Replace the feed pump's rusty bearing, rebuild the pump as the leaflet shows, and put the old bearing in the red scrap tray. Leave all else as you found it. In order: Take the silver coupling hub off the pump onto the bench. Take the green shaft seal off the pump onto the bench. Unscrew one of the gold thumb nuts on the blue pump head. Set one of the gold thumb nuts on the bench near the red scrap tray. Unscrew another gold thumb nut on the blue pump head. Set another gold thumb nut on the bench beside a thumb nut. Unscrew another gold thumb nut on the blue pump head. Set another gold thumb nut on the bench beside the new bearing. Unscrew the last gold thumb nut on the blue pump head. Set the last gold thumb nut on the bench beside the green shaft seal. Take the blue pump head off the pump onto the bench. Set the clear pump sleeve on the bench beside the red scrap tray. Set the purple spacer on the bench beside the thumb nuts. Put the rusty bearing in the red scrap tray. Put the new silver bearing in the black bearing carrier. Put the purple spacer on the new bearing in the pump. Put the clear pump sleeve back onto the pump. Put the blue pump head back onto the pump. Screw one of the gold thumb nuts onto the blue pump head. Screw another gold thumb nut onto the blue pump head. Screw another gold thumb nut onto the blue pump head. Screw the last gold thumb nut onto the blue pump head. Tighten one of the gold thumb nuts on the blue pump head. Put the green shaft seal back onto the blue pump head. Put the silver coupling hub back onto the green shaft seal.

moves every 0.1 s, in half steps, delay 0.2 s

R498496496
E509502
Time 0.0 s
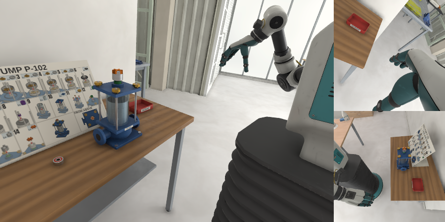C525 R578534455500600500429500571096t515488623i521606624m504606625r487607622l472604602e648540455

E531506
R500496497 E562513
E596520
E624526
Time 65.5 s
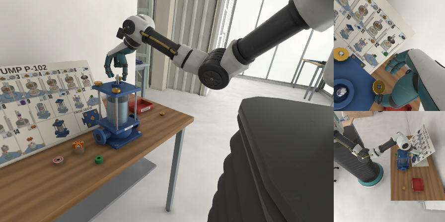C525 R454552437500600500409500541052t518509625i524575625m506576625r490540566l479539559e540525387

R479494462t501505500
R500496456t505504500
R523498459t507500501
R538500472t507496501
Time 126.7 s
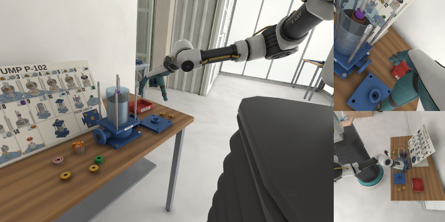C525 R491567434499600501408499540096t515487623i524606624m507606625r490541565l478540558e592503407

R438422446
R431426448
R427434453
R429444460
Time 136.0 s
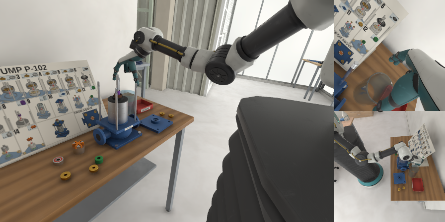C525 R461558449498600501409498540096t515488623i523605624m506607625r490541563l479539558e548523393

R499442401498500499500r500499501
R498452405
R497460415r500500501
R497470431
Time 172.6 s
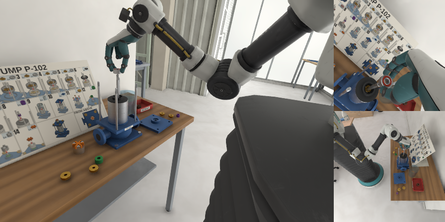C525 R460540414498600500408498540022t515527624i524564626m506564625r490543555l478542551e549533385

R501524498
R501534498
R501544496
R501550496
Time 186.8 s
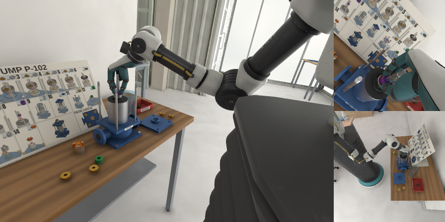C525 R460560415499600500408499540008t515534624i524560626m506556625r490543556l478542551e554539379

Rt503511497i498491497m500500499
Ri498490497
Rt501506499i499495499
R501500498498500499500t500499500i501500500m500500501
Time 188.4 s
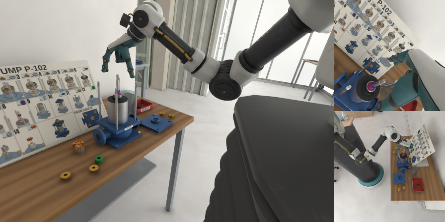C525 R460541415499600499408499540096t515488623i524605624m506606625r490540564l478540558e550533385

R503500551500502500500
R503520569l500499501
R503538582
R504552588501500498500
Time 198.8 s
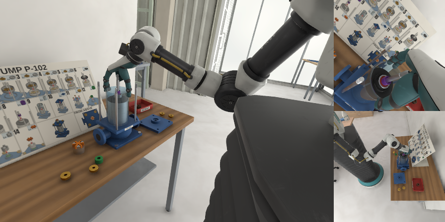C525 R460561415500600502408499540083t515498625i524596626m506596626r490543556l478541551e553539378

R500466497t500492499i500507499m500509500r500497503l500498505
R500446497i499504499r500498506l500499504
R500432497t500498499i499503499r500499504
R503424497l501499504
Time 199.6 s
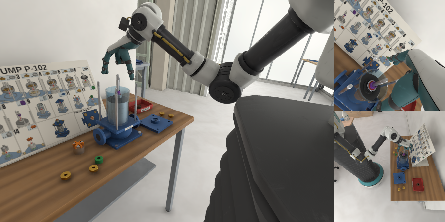C525 R460543415500600502409499540096t515488623i524606624m506606626r490540563l479539558e550535383

R523486542r500500502
R539512560r500500502
R553532568
R563550569
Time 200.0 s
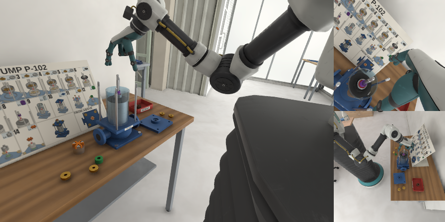C525 R463538421500600502409499540096t515488623i524606624m506606626r490540565l479539560e551529390

R568562563499502502500
R570572554
R569576545
R569584538
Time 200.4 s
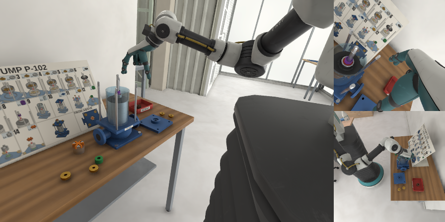C525 R476549435500600501409499541096t515488623i524606624m506606626r490540566l479539560e572518403

R566588530
R561594523
R553594514498500499500
R541590507
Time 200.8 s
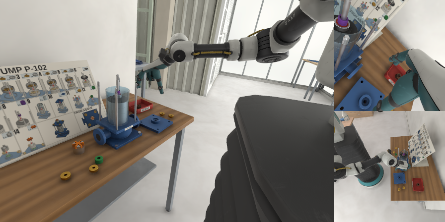C525 R488564442500600501409499541096t515488623i524606624m506606626r490540566l479539560e587506408

R529580503
R514566501
R507552498
R501536498
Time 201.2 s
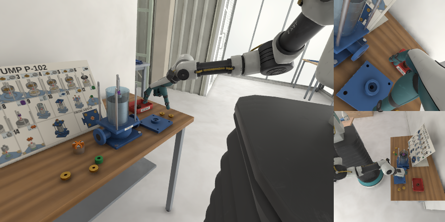C525 R497585445500600500409500541096t515488623i524606624m506606626r490540566l479539560e590515402

R500524497
hold
hold
R500496497
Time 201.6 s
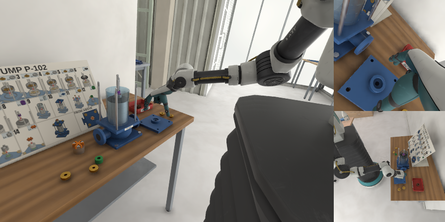C525 R498592445500600500409500541096t515488623i524606624m506606626r490540566l479539560e588523397

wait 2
R498510499t500511501i500488501m500488499
R498526499
R498538499t500514501i500488500m500489500
R498542499502502501500t500503500i500501500m500499500
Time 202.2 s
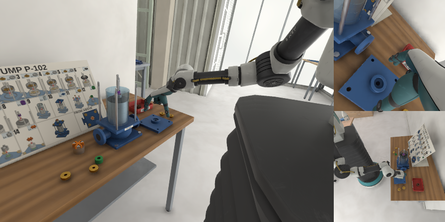C525 R498593445500600500409500541096t515491624i523602625m506603626r490540566l479539560e587524396

R498536499t500506500i500498500m500496500r500500499l500501499
R500524497500500500500i500496500m500495500r499500500l500501500
R500508497t500504500i500496500r500500501
Rt500502500i500496500m500496500r500500501
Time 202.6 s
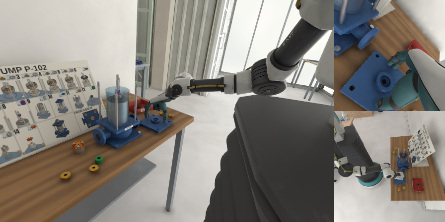C525 R497602445500600500409500542076t515502625i524594626m506593625r490540566l479539559e583530391

R501500498t500505500i500499500r500500499
Rt500511500i500496500m500495500r500500497l501500498
Rt501516499i500494500m500493499
R500502497t501525497i499488500m500488499r500500497l501500497
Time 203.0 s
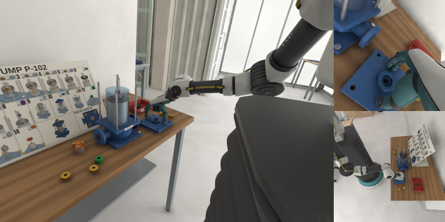C525 R497603445500600500409500541067t515506624i523588626m506588625r490540566l478540559e582530391

R498504499t503535492i499482498m500482497r500500497
Rt502530491i499481497m499483496r500500497l500500498
Rt503529490i499481496m499484496r500500497l500500498
Rm499483496l500500498
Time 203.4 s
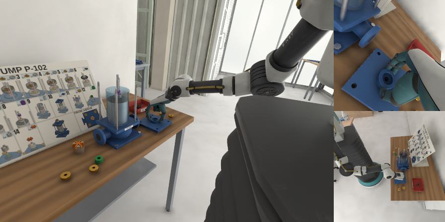C525 R497603445499600500409499541036t515525623i523577625m506575624r490540562l479540556e582530391

Rt503529490i499482497m500483496r500501497l500501498
R500504497500500500500l500501498
hold
Rt503530489m500485495r500501498l500501498
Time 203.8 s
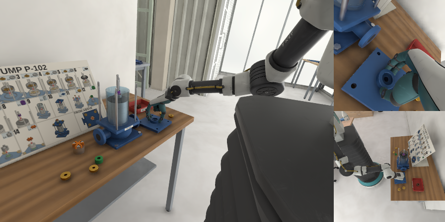C525 R497603445500600500409499541035t515525624i524576625m506574624r490541559l478540553e582530391

R501504496
hold
Rr499502499
R501498496
R501484496
R501468496
R500452497
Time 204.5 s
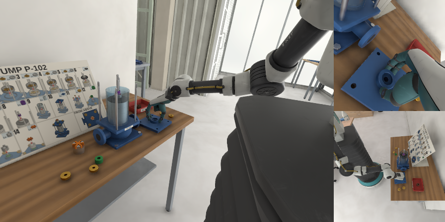C525 R497603445499600500409499541035t516525624i524576625m506574624r490543556l478542551e582530391

R500450497
R500456497
R500470497
hold
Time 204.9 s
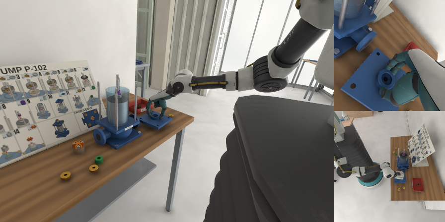C525 R497597445499600500409499541035t516525624i524575625m506573625r490543556l478542551e586526394

hold
hold
hold
R498478499
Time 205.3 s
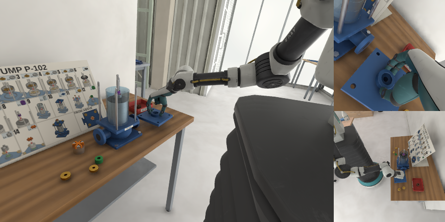C525 R497594445500600500409500541035t516525624i524575625m506573625r490543556l478542551e587524396

R496462499
R492442501500502500500
R486428504
R475410508
R463398514
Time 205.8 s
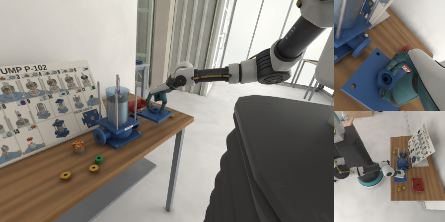C525 R497588445500600500409500542035t516525624i524575625m506573625r490543556l478542551e588520399

R449392515500502500500
R443396516
R436398512500502500500
R430398510500502500500
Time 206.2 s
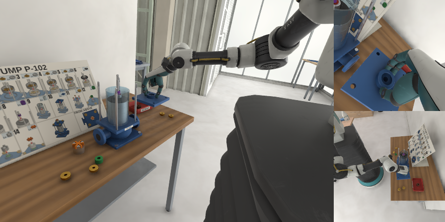C525 R490570448500600500410500543035t516525624i524575625m506573625r490543556l478542551e585511406

R428402501500502500500
R425402491500502500500
R426404476
R430406459502504501500
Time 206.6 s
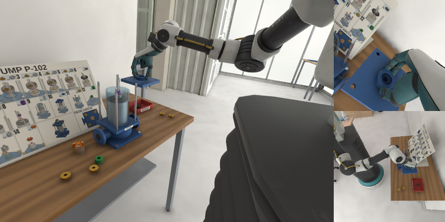C525 R476551451500600500410500544035t516525624i524575625m506573625r490543556l478542551e570515405

R442416438
R456426418
R474444402500502500500
R490462394t504531488i497483496
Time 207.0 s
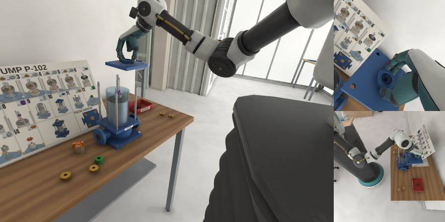C525 R462534444500600500411500546035t516525624i524575625m506573624r490543556l478542551e549519399

R504486400
R511504414
R512520438
R510528459
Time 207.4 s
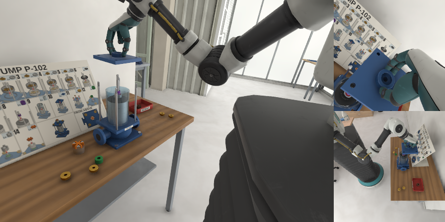C525 R459527424500600500412500547035t516525624i523576625m506573624r490543556l478542551e542525391

R506526479498502499500
R503518490
R501506496500500500500t502531488
hold
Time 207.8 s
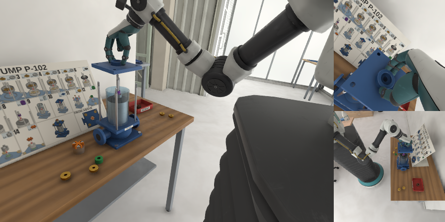C525 R461532415500600500412500547035t517525624i523576625m506573624r490543556l478542551e544531385

hold
hold
R503492497
R503494497502498501500t501531488
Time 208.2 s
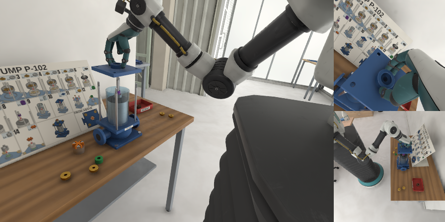C525 R461535415500600500412500547035t517525624i523576625m506573624r490543556l478542551e545532384

R504496495500496503500
R505496497500494503500
R505496497
R503498497499496502500
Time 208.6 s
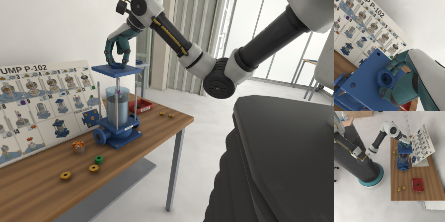C525 R461535415500600500411500546035t516525624i523576625m506573624r490543556l478542551e546532385

R503502497
R501508498
R501512496
R501516496
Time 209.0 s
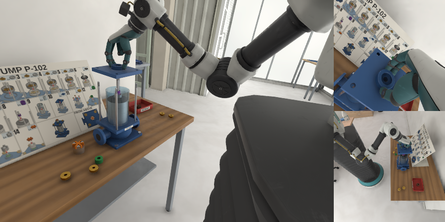C525 R461536415499600499410499544035t515525624i523576625m506573625r490543556l478542551e549532386

R503522497
R503528497502500501500
R503524497
R501518496
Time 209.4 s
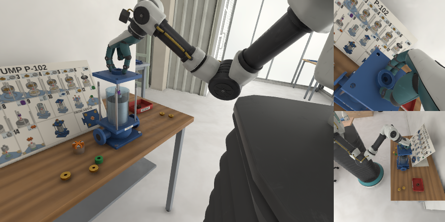C525 R461541415499600499410499544035t515525624i523576625m506573625r490543556l478542551e550533385

R500512497
R503508497
R503506497
hold
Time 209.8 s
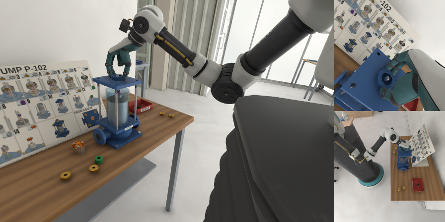C525 R461546415498600500410499544035t515525624i523576625m506573625r490543556l478542551e552535383

hold
hold
hold
R500496497
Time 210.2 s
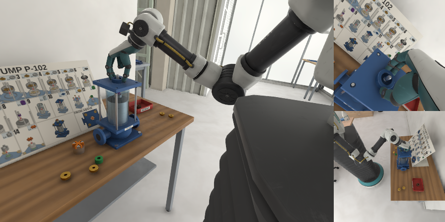C525 R461548415498600499410499544035t515525624i523576625m506573625r490543556l478542551e552536383

R500500497500502500500
R500504497
R503506497
R503510497
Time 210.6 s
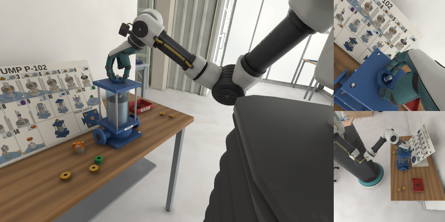C525 R461548415499600499410499544035t515525624i523576625m506573625r490543556l478542551e552536382

R501508498m500484494
R500508497
R501504496
hold
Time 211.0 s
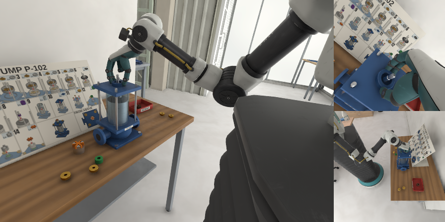C525 R461552415499600499410499545035t515525624i523576625m506573624r490543556l478542551e553537382

R503496497
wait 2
R501498498t501516496i499491499m500492498
R501498498501498498500t500499500i500499500m500499500
Rt500498500i500502500m500502500
R503496497500502500500t500497500i500504500m500504500
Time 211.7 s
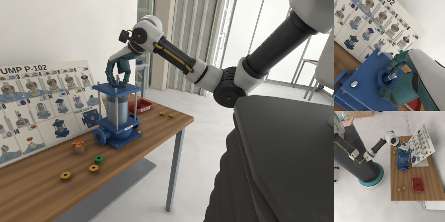C525 R461553415498600499410499545035t515525624i523576625m506573624r490543556l478542551e553537381

R503486497t500488500i500510500m500511500r500499502l500499501
R503470497t500487500i500509500m500511500r501497503l500500503
R500448497t500491500i500503499m500504500r500499505l500499504
R500436497t500497500i501497499r500499503
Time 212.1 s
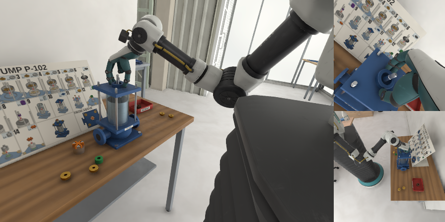C525 R461552415499600500411499545046t515519624i523581626m506579625r490543556l478541551e553537381

R499436494500498500500i501497500r500500502l501498505
R499446489500496500500t500501500r500499505l501498503
R497466472500492500500l501499503
R494486454500488500500r500499503
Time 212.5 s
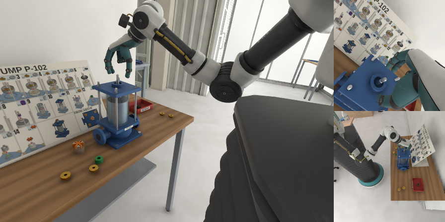C525 R461541415498600500411499545058t515510624i524583625m506583625r490541561l478540556e550534384

R491510431500482497500r500500502
R490528417501476498500
R487546407500470500500
R489556406500464500500
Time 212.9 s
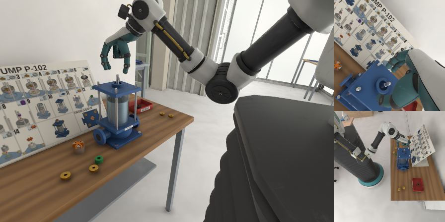C525 R460538408498600500408499539057t515511624i524583625m506583625r490540565l479539559e546536380

R489562412500460500500
R490564417500460500500
R489568424500460500500
R491572428500460500500
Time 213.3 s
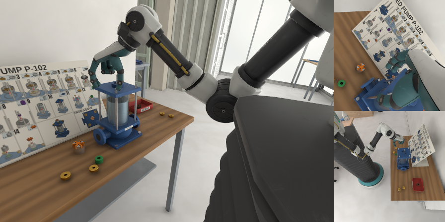C525 R458549388499600500401499514057t515511624i524583625m506583625r490540566l479539559e545544365

R491576431500460500500
R492580434500462500500
R492588440500462500500
R494592447500464500500
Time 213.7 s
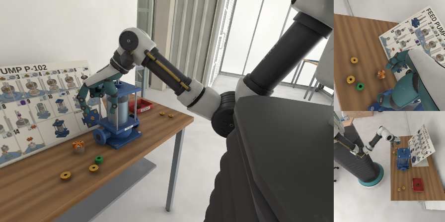C525 R456564374500600500401500486057t515511624i524583625m506583625r490540566l479539559e546548353

R497586462502470501500
R498578470499478502500
R500564484499484502500
R499552492500490500500
